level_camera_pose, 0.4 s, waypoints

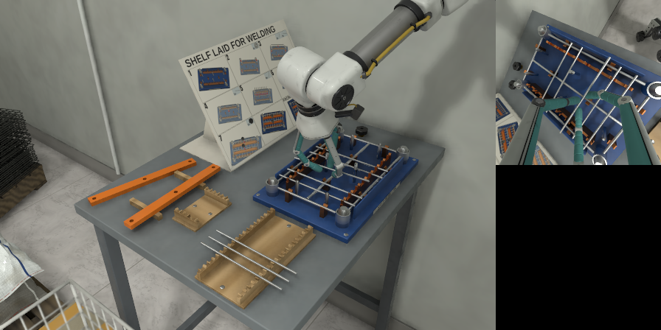R 168 572 864, 27 91 32, -57 42 -71, 18, tips 0 -2 197, 18 11 200, -19 12 200. Base. Camera 640, -2 55 84, 100 3 0
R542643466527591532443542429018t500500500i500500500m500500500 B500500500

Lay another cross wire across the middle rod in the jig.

R542644466527591533443542429003t500504499i499497499m502497499
